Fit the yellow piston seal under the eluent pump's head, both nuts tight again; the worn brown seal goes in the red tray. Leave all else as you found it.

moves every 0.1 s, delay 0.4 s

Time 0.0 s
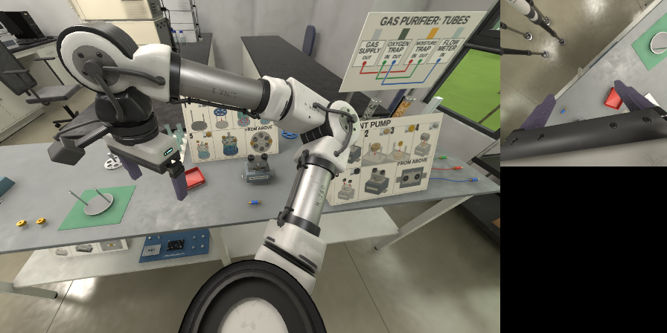C547 R447575302490599495408492538110e535551321

hold
B500502500
B500509500
B500518500
B500526500
B500532500
B501536500
B501538500
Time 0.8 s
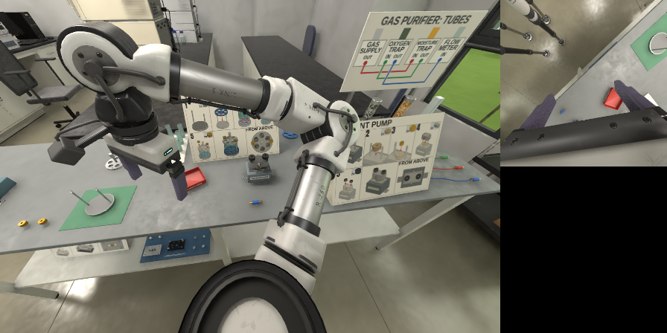C547 R447575302490599495408492538110e536551321

B500537500
B500534500
B500529500
B500522500
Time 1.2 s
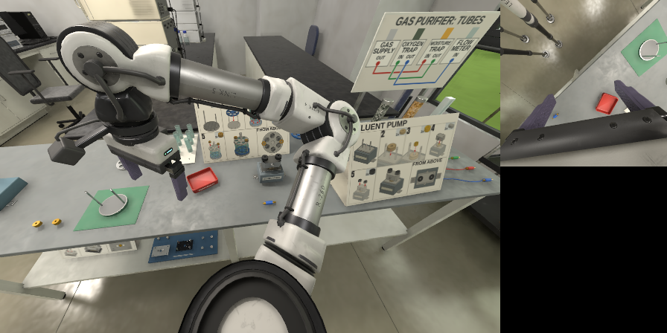C547 R447575302490599495408492538110e537551321

B500514500
hold
hold
R502500501500501500500 B500500500
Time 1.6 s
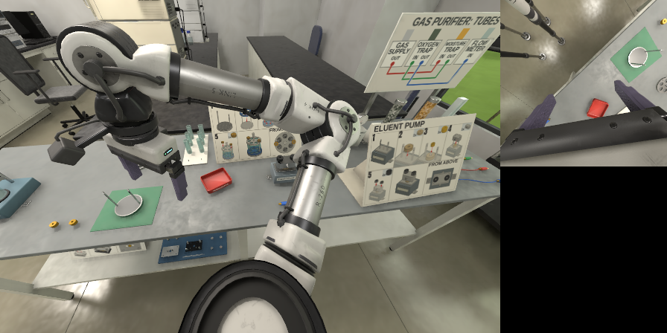C547 R447575302490599495408493538110e537551321

R506502505500508502500
R512505510500517504492
R523509518500530508500
R532512525501541510485
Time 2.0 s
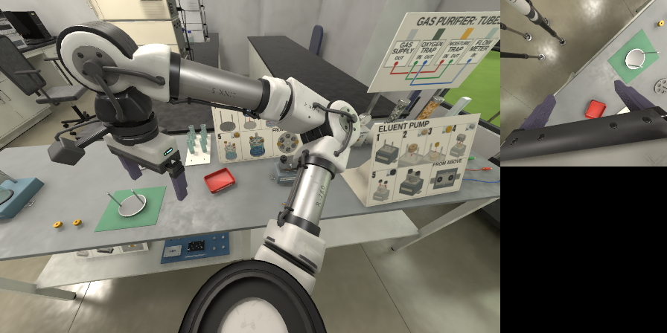C547 R447575302490599495408492538110e535551321

R537514530502548511500
R538515531504550511493
R539515531506551509500
R539514531507551507494
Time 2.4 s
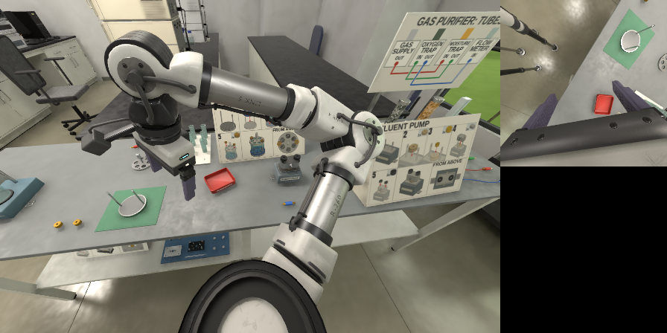C547 R454578308481598500426486565096e546553316

R539513532506552504500
R540513532504552502493
R540512532501552500500e499473482
R540511533498552499493e493484502
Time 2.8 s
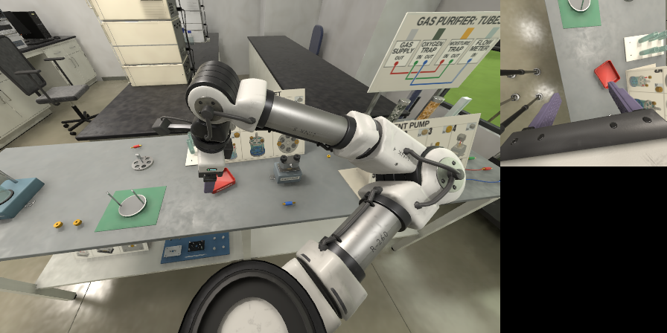C547 R470584321476594524491473596082e567558296

R540511533494552500500e490487509
R540511533492552502494e488485509
R540508532490552505500e489487508
R539507532490551507493e492494509
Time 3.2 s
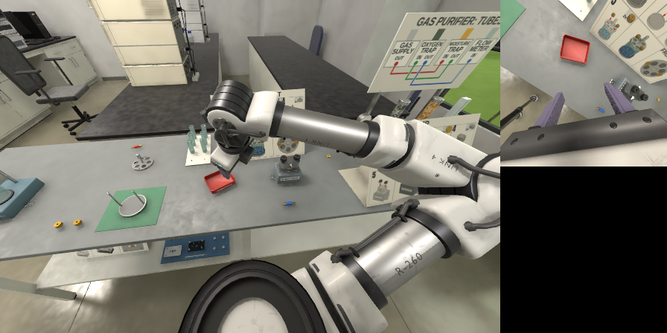C547 R486590334498592538559470575069e573550282

R539508532491550510500
R538509531493550512494
R536511529495549512500
R533514527497547511495
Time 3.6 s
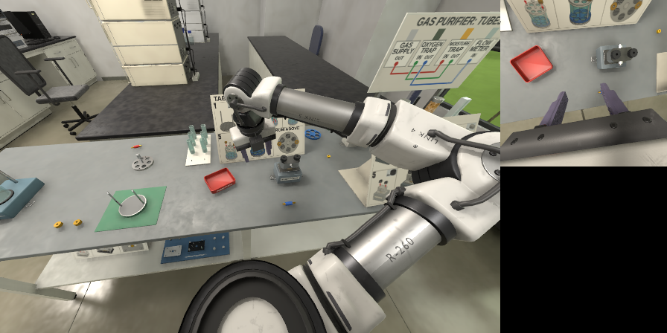C547 R503594348516597520597480516056e569544285

R528519523500543508500
R523522518501539505500
R516521512501530502500
R510516508501521501500
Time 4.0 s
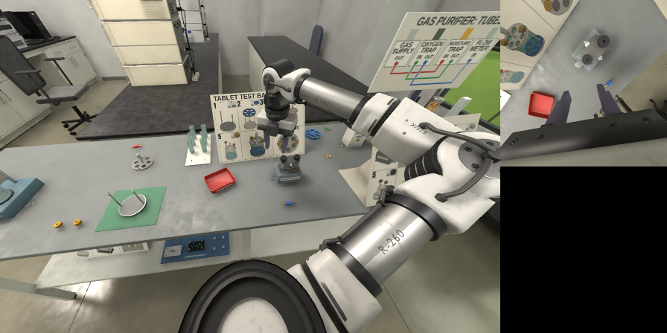C547 R519598361507600501585495448044e568546287

R504509505501511500500
R501503502500504500497
R499500500500500500497
R500500499500500500497
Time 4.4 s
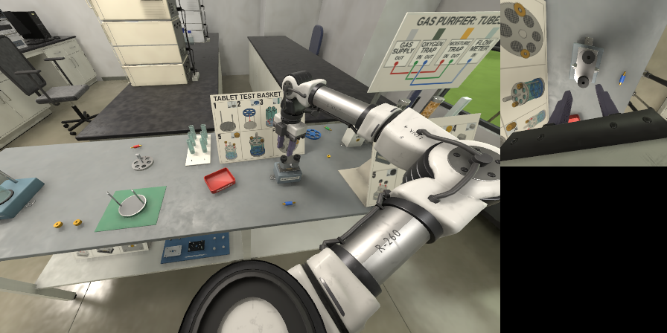C547 R527606368500600500549500413044e570550288

hold
R500500500
hold
hold
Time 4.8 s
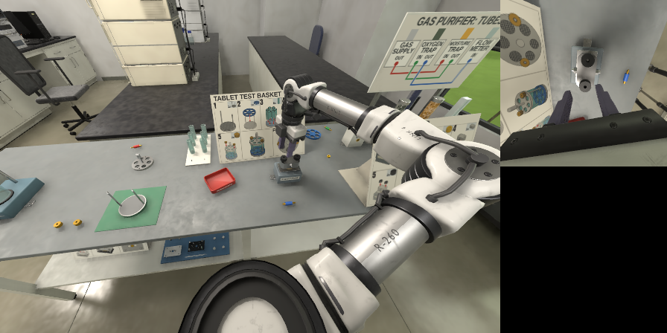C547 R528608368500600500543500410041e570550288

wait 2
R500505500
R500511499
R500516498
R500518498
R500516499
R500512500
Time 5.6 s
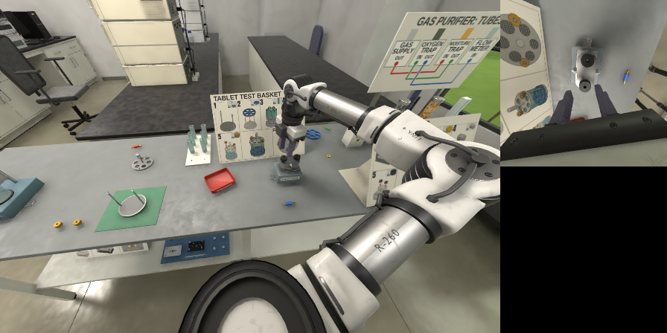C547 R528608368500600500543500410041e570551288

R500506500
R500502500
hold
R500500500500500500460
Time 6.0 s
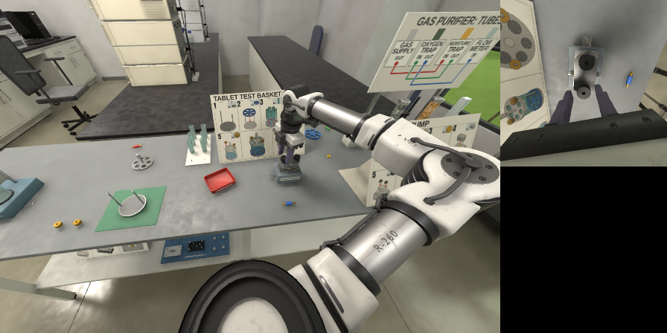C547 R528615368500600500543500410041e571554288

hold
hold
hold
hold
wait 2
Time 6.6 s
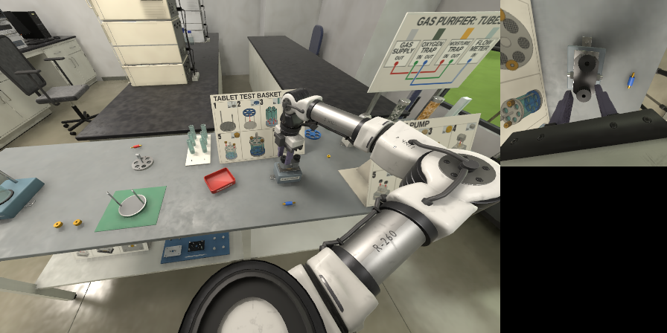C547 R528617368500600500543500410041e571554288

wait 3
R500500500500476500500
R500500500500451500500
R500500500500440500500
R500500500500440500500
R500500500501439500500
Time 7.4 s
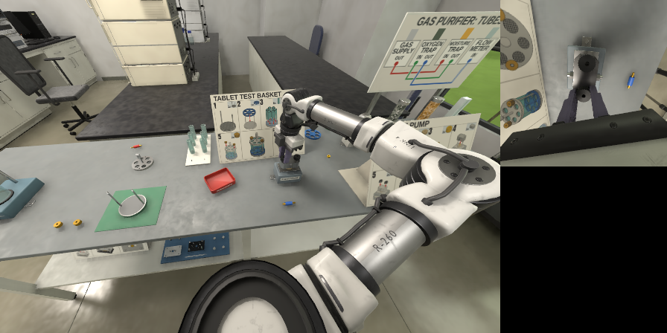C547 R528617368500600500543500410024e571554288

R500500500501439500500
R501500500501440500500e503514501
R501500500501440500500
R501500500501439500500
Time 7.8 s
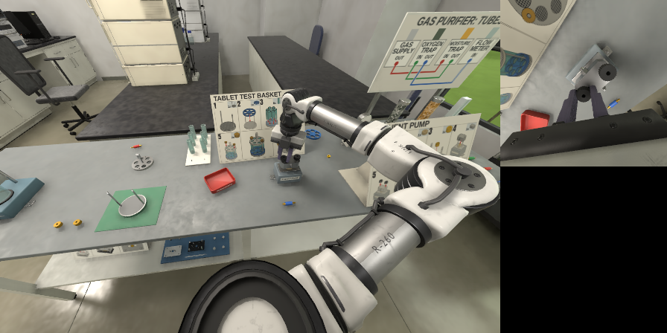C547 R528617368500600500594500466024e572559289

R501500500501439500500
R501500500500440500500
R501500500500440500500
R501500500501440500500
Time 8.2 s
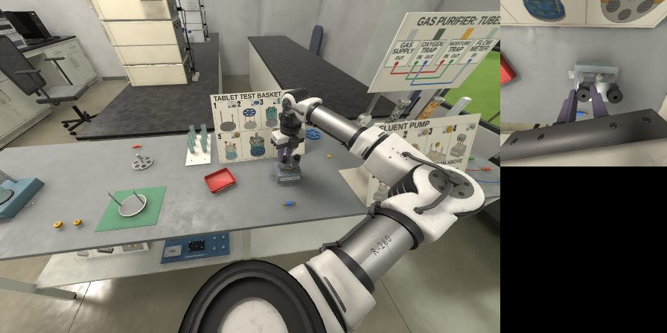C547 R528617368500600500586500550024e573564290

R501500500501439500500
R501500500501439500500
R501500501501440500500
R501500501501440500500
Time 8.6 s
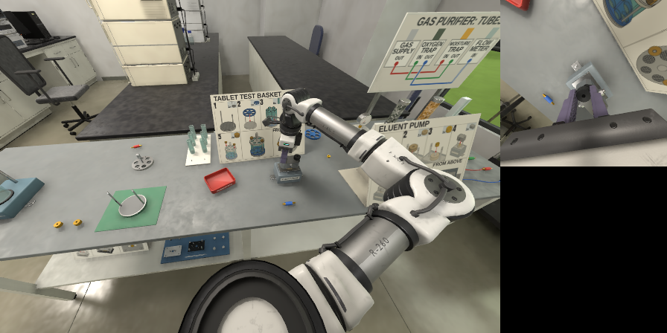C547 R528617368500600500516500599024e574568290

R501500501501440500500
R501500501500439501500e501509500
R501500501500443501500
R501500501500464501500
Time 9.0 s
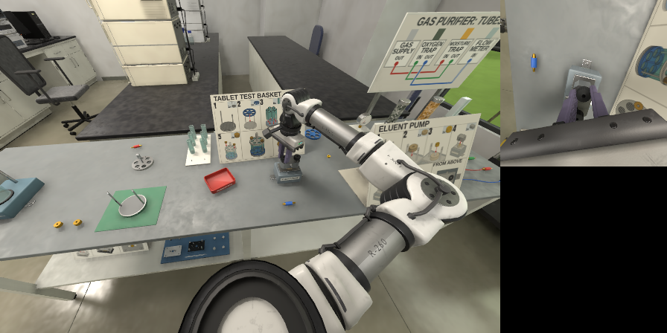C547 R528617368500600500434500576024e574570291

R501501501501486500500
hold
hold
R501501501500501500510
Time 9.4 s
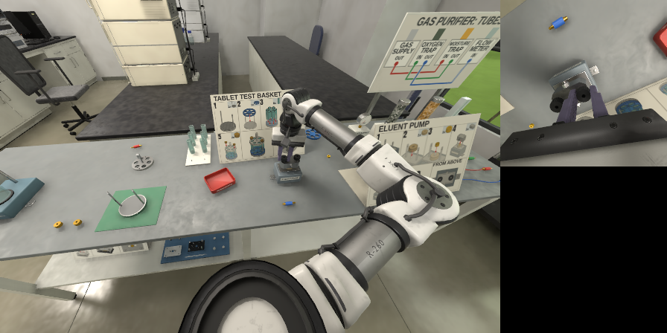C547 R528616368500600499400500500024e574573291

R501501501500501500509
hold
hold
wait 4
R499500500500504500500
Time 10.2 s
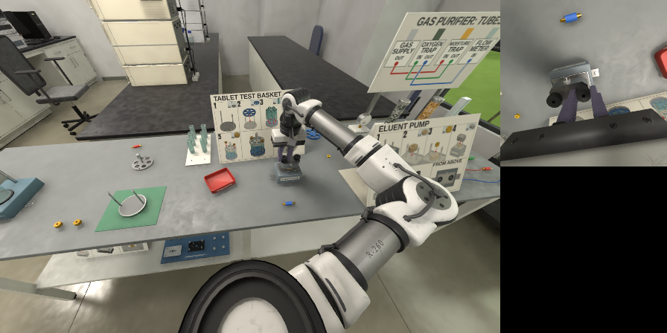C547 R528616368500600500401500487024e574574291

R499499500500524500500
R500500500500547500500
R500500500500559500500
R500500500500561500500
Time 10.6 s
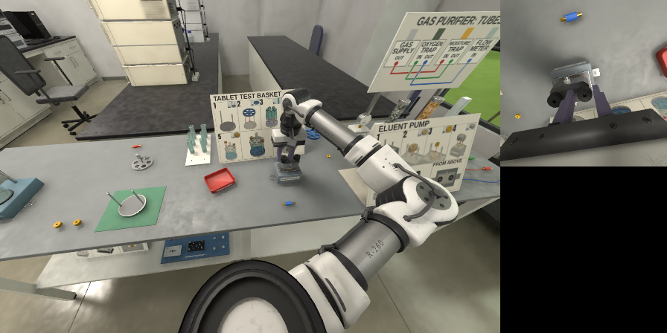C547 R528617368500600500401500487033e574574291

R500499500500561500500
R500500500500561500500e501498498
R500500500500560500500
R500500500500560500500
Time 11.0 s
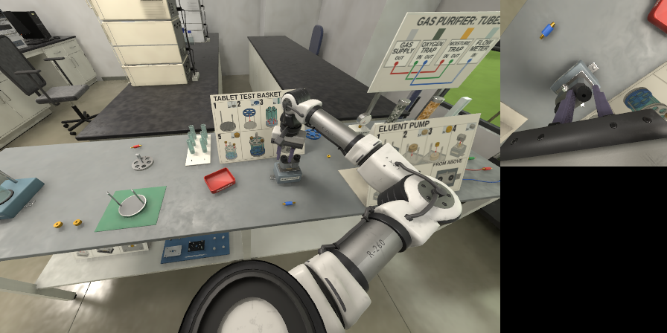C547 R528617368500600500409500542033e574572291

R500500500500561500500
R500500500500561500500
R500500500500561500500
R500500500500561500500
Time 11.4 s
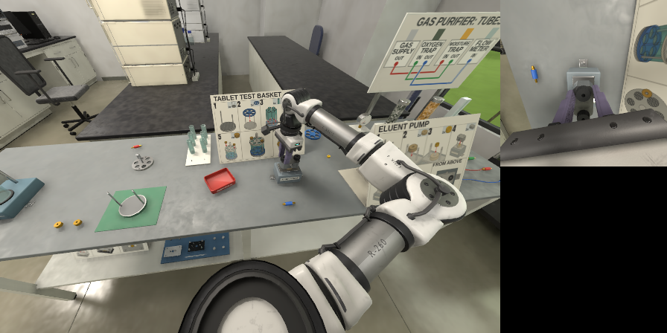C547 R528617368500600500474500597033e574570291

R500499500500561500500
R500500500500560500500
R500500500500560500500
R500500500500561500500
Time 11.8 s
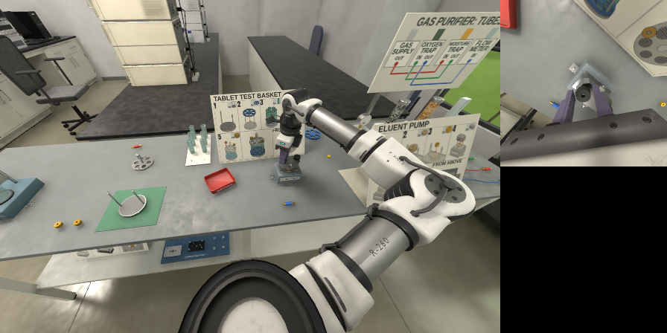C547 R528617368500600500559500581033e574567290

R500499500500561500500
R500500500500561500500
R500500500500561500500
R500500500500561500500
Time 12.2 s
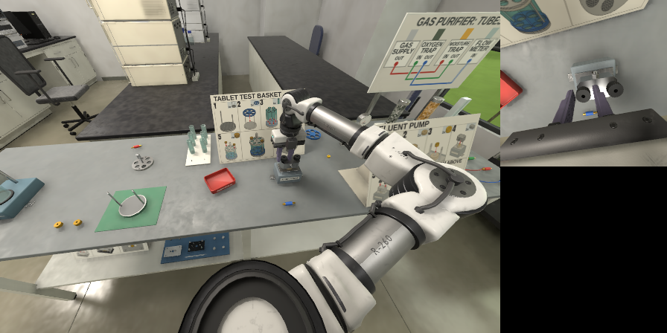C547 R528617368500600500600500507033e573562289

R500499500500560500500
R500500500500560500500
R500500500500561500500
R500500500500557501467
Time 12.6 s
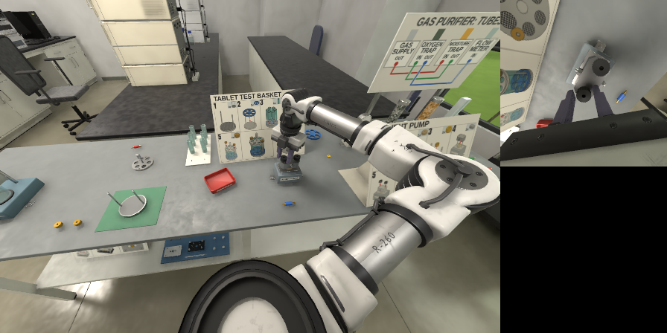C547 R528617368500600500568500427033e572557289

R499500500500536501500e498494499
R500500500500514500500
hold
hold
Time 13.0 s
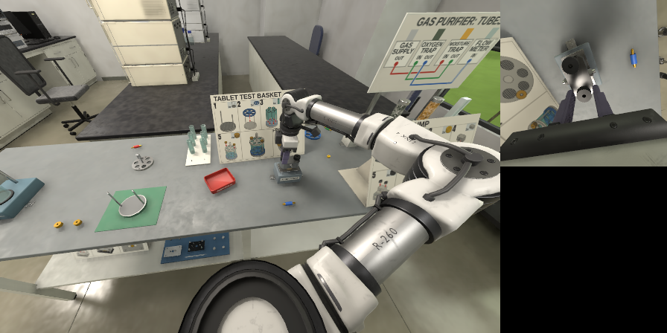C547 R528617368500600500487500401033e570550288

hold
R500500501500496500500
R500500501500475500500
R501500501500453500500
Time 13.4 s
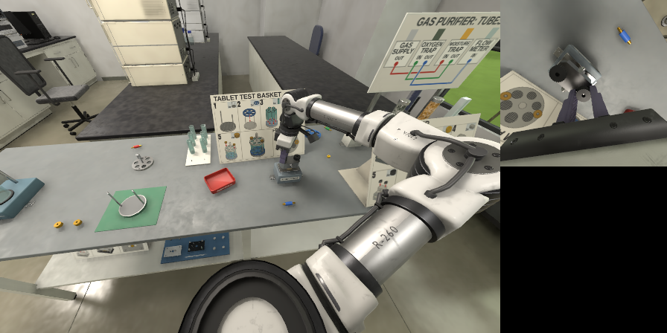C547 R528617368500600500456500410024e569548288

R501500501500441500500
R501500501500439500500
R501500501500439500500
R501500501500439500500
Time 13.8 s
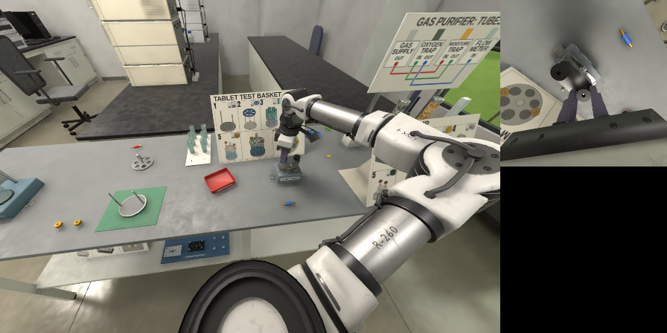C547 R528617368500600500469500405024e570550288

R501500501500438500500e504517502
R501500501501438500500
R501500501501438500500
R501500501501439500500
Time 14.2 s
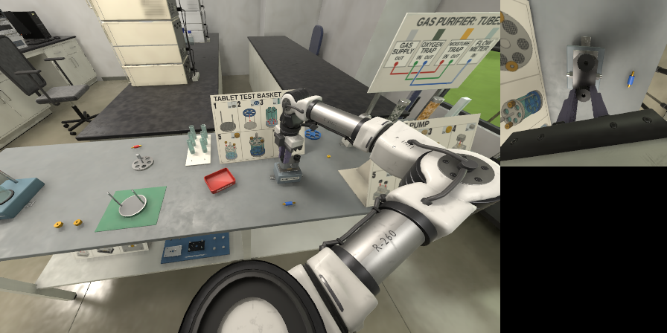C547 R528617368500600500551500414024e571555288

R501500501501439500500
R501500501501438500500
R501500501501438500500
R501500501501438500500
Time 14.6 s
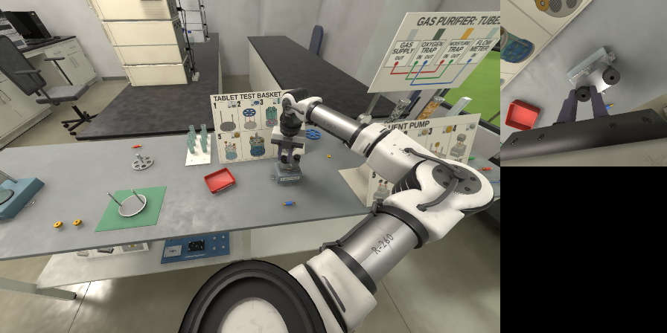C547 R528617368500600500599500485024e573561289

R501500501500439501500
R501500501500439501500
R501500500500438501500
R501500500500438500500
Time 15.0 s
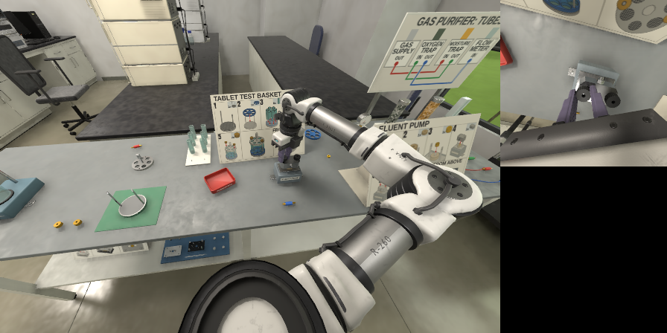C547 R528616368501600500574500567024e573565290

R501500500500438500500
R501500500500439500500e501511501
R501500500500439500500
R501500500500439501500
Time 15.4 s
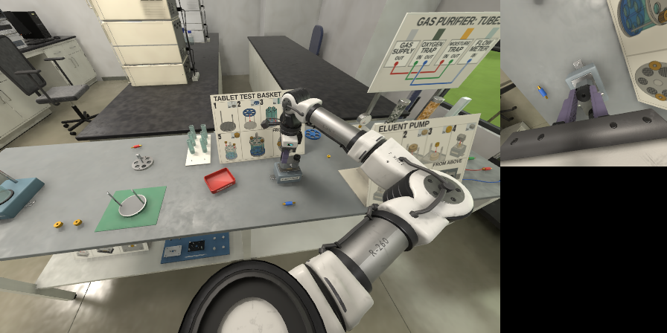C547 R528616368500600500496500600024e574568290

R501500500500439500500
R501500500500443500500
R501500500500464500500
R501500500500486500500
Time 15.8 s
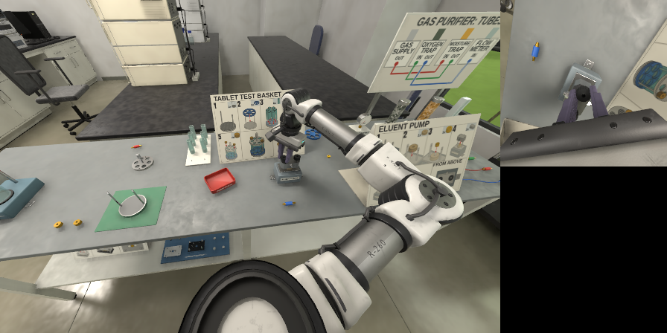C547 R528616368500600500420500560024e574572291

hold
hold
R501500500500501500510
R501500500500501500509
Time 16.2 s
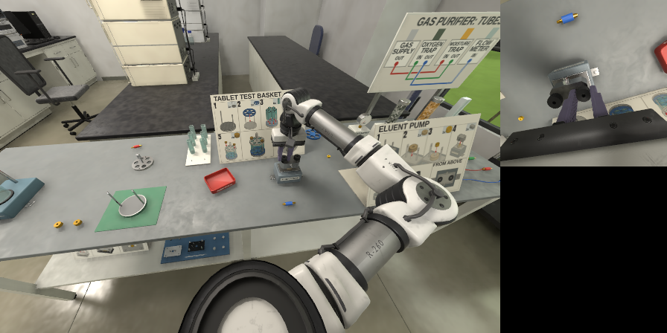C547 R528616368500600500401500490024e574574291

hold
hold
hold
hold
R499500500500504500500
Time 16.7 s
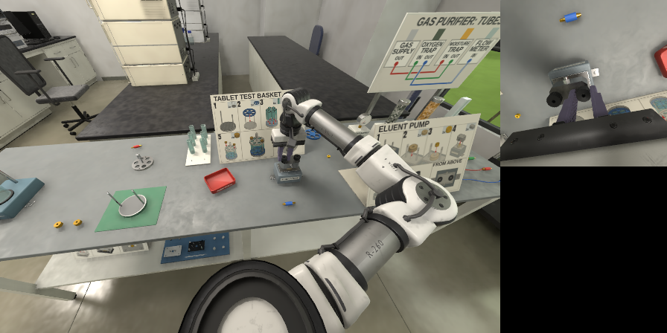C547 R528616368500600500401500487025e574574291

R500500500500524500500
R500500500500546500500
R500500500500558500500
R500500500500561500500
